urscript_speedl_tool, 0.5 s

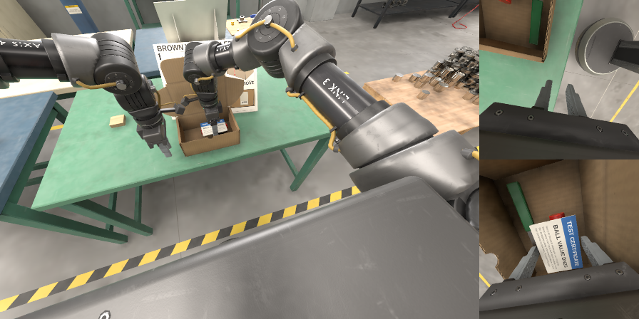R -113 509 505, 0 100 0, -30 0 96, 83. L -245 447 335, 2 100 -6, 29 -7 -95, 28. Base. Camera 557, 0 83 55, 100 0 0

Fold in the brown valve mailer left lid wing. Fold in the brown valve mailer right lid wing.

speedl(in_tool([-0.003, 0.000, -0.051, 0.00, 0.00, 0.00]), a=5) # right
rq_move(63) # right
speedl(in_tool([-0.016, -0.041, -0.041, 0.00, 0.09, 0.00]), a=5) # left
rq_move(194) # left
set_base([0.000, 0.000, 0.000])
